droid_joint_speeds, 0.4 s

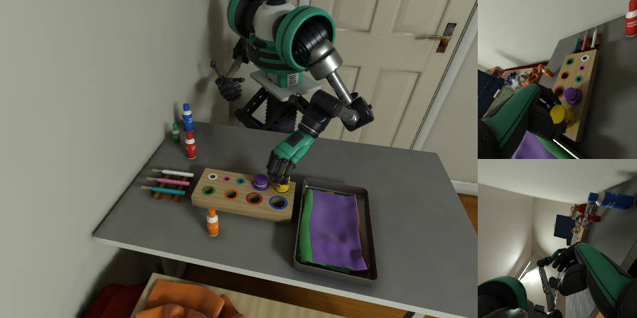R joints -15 38 -36 130 139 -35 -6, 215 54 166, -39 78 48, 85 51 -14, 18, tips 15 30 125, 21 63 125, 4 63 125, -13 63 121, -28 66 110. L joints -25 29 59 128 59 -85 -12, 299 505 89, 1 1 -100, -99 -11 -1, 34, tips 15 -23 124, 21 -72 125, 4 -73 125, -13 -67 122, -28 -69 110. Torso joints 245. Base. Camera 685 1017 630, -35 -71 -61, -90 43 1

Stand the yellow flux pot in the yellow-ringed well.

[0.00, 0.00, 0.00, 0.00, 0.00, 0.00, 0.00, 0.81, 0.000, 0.000, 0.000, 0.000, 0.000, 0.000, 0.000, 0.000, 0.000, 0.000, 0.000, 0.000, 0.000, 0.000, 0.000, -0.01, -0.04, -0.04, -0.02, -0.03, 0.06, -0.04, 0.80, 0.000, 0.000, 0.000, 0.000, 0.000, 0.000, 0.000, 0.000, 0.000, 0.000, 0.000, 0.000, 0.000, 0.000, 0.000, 0.000, 0.000, 0.000, 0.000]
